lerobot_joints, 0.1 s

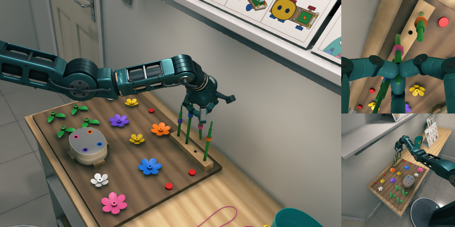R joints 28 65 39 26 -60 153, 710 -260 1001, 18 8 -98, -98 5 -18, 1, tips 0 -8 135, 8 4 136, -8 4 136. Torso joints 665. Base. Camera 119 -850 1634, 49 62 -61, 82 -58 7
{"j1.pos": 27.9, "j2.pos": 64.7, "j3.pos": 39.3, "j4.pos": 26.1, "j5.pos": -60.2, "j6.pos": 152.8, "grip.pos": 0, "thumb_x.pos": 0.0, "thumb_y.pos": -8.1, "thumb_z.pos": 135.0, "index_x.pos": 7.5, "index_y.pos": 4.3, "index_z.pos": 135.9, "middle_x.pos": -7.7, "middle_y.pos": 4.5, "middle_z.pos": 136.1, "t1.pos": 665.0, "forward.pos": 0.0, "left.pos": 0.0, "turn_left.pos": 0.0}

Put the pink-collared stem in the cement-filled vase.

{"j1.pos": 27.9, "j2.pos": 64.7, "j3.pos": 38.9, "j4.pos": 26.2, "j5.pos": -59.9, "j6.pos": 152.6, "grip.pos": 0, "thumb_x.pos": 0.0, "thumb_y.pos": -1.6, "thumb_z.pos": 130.3, "index_x.pos": -4.5, "index_y.pos": -3.1, "index_z.pos": 124.8, "middle_x.pos": 4.7, "middle_y.pos": -2.7, "middle_z.pos": 125.3, "t1.pos": 688.5, "forward.pos": 0.0, "left.pos": 0.0, "turn_left.pos": 0.0}
